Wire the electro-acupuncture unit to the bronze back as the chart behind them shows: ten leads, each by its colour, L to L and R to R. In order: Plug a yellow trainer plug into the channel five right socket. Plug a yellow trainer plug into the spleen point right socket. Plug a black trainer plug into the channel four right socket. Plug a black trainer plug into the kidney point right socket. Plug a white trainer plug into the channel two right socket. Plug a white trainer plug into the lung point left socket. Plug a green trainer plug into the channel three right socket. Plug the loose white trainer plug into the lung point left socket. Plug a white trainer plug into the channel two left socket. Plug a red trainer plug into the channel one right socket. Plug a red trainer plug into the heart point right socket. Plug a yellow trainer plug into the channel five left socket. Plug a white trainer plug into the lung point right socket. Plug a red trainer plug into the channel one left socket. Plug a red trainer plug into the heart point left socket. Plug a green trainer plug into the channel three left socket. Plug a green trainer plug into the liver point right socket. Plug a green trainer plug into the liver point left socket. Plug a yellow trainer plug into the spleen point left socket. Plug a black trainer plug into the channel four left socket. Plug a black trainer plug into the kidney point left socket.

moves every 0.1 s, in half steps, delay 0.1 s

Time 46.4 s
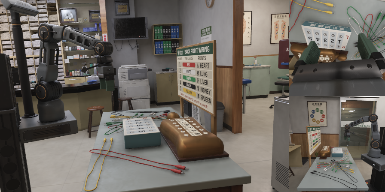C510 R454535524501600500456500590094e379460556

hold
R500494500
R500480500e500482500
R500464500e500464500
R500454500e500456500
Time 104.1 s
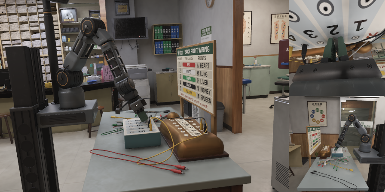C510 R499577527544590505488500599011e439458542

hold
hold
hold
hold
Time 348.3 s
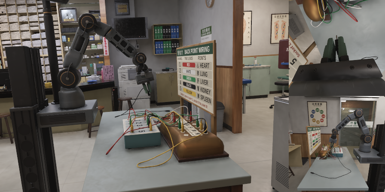C510 R504549569521597493403521488011e428449567

R460496394533558497500
R460500399532558495500
R462504400529558492500
R465506401528560490500
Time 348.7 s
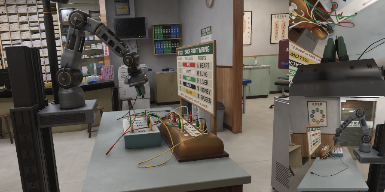C510 R496548547525596509409520535011e420446558

R465510401525560490500
R466516402523560490500
R467524404521560488500
R467530404520562489500
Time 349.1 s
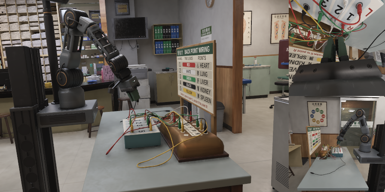C510 R488551525538592513436516575011e417446551

R469542407520560489500
R473552417518556491500
R479558438515546496500
R485556461513534500500
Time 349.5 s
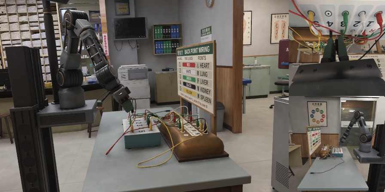C510 R481560505550587507474506596011e419449540

R492544483510520503500
R498528494506510501500
R500512500503504500500
hold
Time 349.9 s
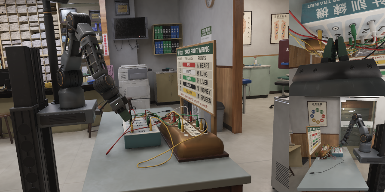C510 R480569502550586506488500599011e424454532

hold
R502512499
R502522499
R502522499
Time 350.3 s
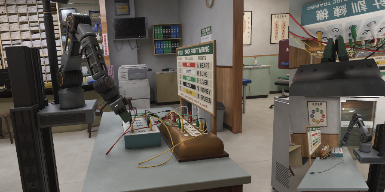C510 R480570502550586506488500599011e425455531

R500518500
R500516500
R500514500
R500508500
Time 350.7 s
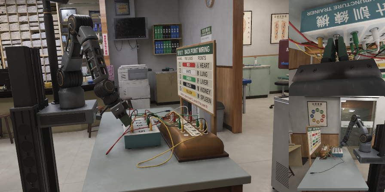C510 R480574501550586506488500599011e427457529

hold
hold
R500514500
R498524501
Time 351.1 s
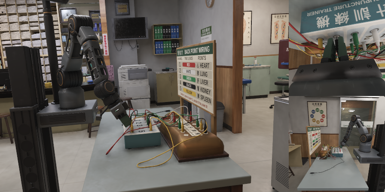C510 R480575501550586506488500599011e427457528

R500526500
R498528501
R498520501
R498518501
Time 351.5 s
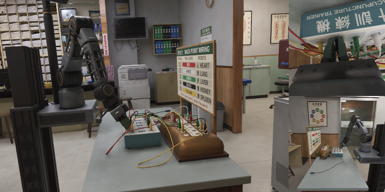C510 R480577501552585506488500599011e429459526

R498508501
R498498501
R498496501
hold
